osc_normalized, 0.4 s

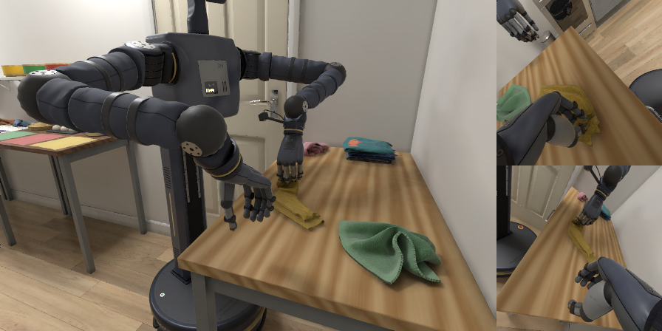R 506 -298 898, -1 0 -100, -8 100 0, 34, tips 15 22 124, 21 71 125, 4 72 125, -13 72 122, -28 74 109. L 384 41 849, -11 27 -96, -35 89 29, 0, tips 17 -43 122, 25 -57 126, 4 -54 124, -12 -51 122, -28 -52 109. Base. Camera 839 -647 1172, -63 71 -32, 75 66 -2

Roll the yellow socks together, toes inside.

[0.000, 0.000, 0.000, 0.000, 0.000, 0.000, 0.28, 0.000, 0.000, 0.000, 0.000, 0.000, 0.000, 0.000, 0.000, 0.000, 0.000, 0.000, 0.000, 0.000, 0.000, 0.000, 0.038, -0.098, -0.009, 0.213, 0.084, 0.001, 1.00, 0.000, 0.000, 0.000, 0.000, 0.000, 0.000, 0.000, 0.000, 0.000, 0.000, 0.000, 0.000, 0.000, 0.000, 0.000, 0.000, 0.000, 0.000]
